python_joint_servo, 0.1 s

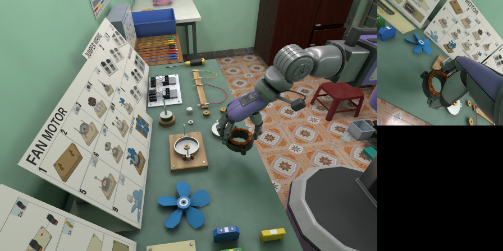R joints -8 97 32 -5 -60 8, 665 84 94, 0 0 -100, 100 1 0, 71, tips 15 4 123, 21 90 122, 4 90 123, -12 84 120, -28 84 106. Torso joints 532. Base. Camera 816 528 538, -2 -76 -65, -99 9 -7
arm.servo_j([-0.131, 1.694, 0.032, -0.082, -1.053, 0.136])
arm.gripper.move(0.071)
arm.move_thumb(0.015, 0.004, 0.123)
arm.move_index(0.021, 0.090, 0.122)
arm.move_middle(0.004, 0.090, 0.123)
arm.move_ring(-0.012, 0.084, 0.120)
arm.move_little(-0.028, 0.084, 0.106)
torso.move(0.532)
base.move(0.000, 0.000, 0.000)

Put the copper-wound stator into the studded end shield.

arm.servo_j([-0.097, 1.737, 0.074, -0.058, -1.093, 0.093])
arm.gripper.move(0.056)
arm.move_thumb(0.017, 0.036, 0.118)
arm.move_index(0.020, 0.067, 0.122)
arm.move_middle(0.005, 0.082, 0.122)
arm.move_ring(-0.012, 0.083, 0.120)
